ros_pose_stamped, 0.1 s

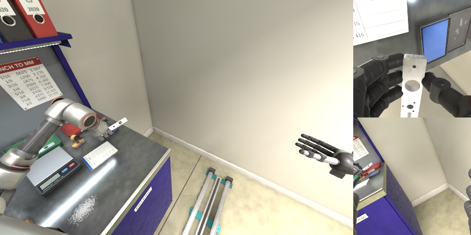R 543 -419 197, 53 84 -7, 77 -52 -36, 126, tips 0 -75 145, 23 74 147, 0 74 147, -23 74 147. L 527 480 112, 45 21 -87, 50 75 44, 19, tips 0 20 144, 23 -17 146, 0 -17 147, -23 -17 147. Base. Camera 131 18 624, 74 14 -65, 19 -98 0
right_pose: {position: {x: 0.5434, y: -0.4195, z: 0.1969}, orientation: {x: -0.695, y: -0.227, z: -0.526, w: 0.434}}
right_gripper: {position: 0.1261}
right_thumb: {thumb_x: 0.0000, thumb_y: -0.0753, thumb_z: 0.1451}
right_index: {index_x: 0.0230, index_y: 0.0736, index_z: 0.1467}
right_middle: {middle_x: 0.0000, middle_y: 0.0736, middle_z: 0.1467}
right_ring: {ring_x: -0.0230, ring_y: 0.0736, ring_z: 0.1467}
left_pose: {position: {x: 0.5275, y: 0.4803, z: 0.1124}, orientation: {x: 0.307, y: 0.916, z: 0.179, w: 0.187}}
left_gripper: {position: 0.0190}
left_thumb: {thumb_x: 0.0000, thumb_y: 0.0199, thumb_z: 0.1443}
left_index: {index_x: 0.0230, index_y: -0.0168, index_z: 0.1461}
left_middle: {middle_x: 0.0000, middle_y: -0.0168, middle_z: 0.1468}
left_ring: {ring_x: -0.0230, ring_y: -0.0170, ring_z: 0.1466}
base: {forward: 0.0000, left: 0.0000, turn_left: 0.000}

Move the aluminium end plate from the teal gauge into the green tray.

right_pose: {position: {x: 0.5444, y: -0.4210, z: 0.1956}, orientation: {x: -0.696, y: -0.226, z: -0.526, w: 0.434}}
left_pose: {position: {x: 0.5284, y: 0.4789, z: 0.1128}, orientation: {x: 0.307, y: 0.916, z: 0.179, w: 0.187}}
left_gripper: {position: 0.0042}
left_thumb: {thumb_x: 0.0000, thumb_y: -0.0082, thumb_z: 0.1307}
left_index: {index_x: 0.0230, index_y: -0.0011, index_z: 0.1395}
left_middle: {middle_x: 0.0000, middle_y: 0.0010, middle_z: 0.1397}
left_ring: {ring_x: -0.0230, ring_y: -0.0008, ring_z: 0.1405}
base: {forward: -0.0005, left: 0.0002, turn_left: 0.000}
